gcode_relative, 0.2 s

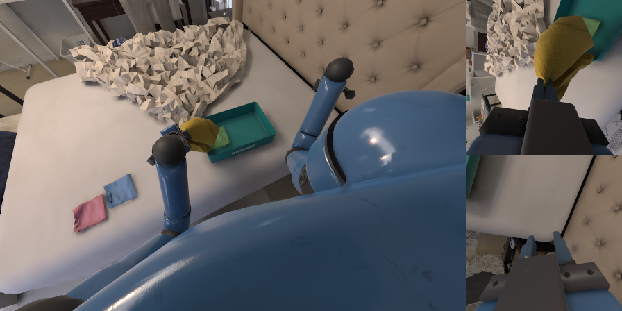R 427 -646 305, 29 -42 -86, 49 -70 52, 38. L 491 -8 325, 72 -13 -68, -69 -13 -71, 6. Base. Camera 88 -30 809, 42 -21 -88, -45 -89 0

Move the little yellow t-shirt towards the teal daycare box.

T2 G91 G1 X-15.0 Y22.8 Z-12.9 A2.3 B-1.2 C-0.8 S4.1
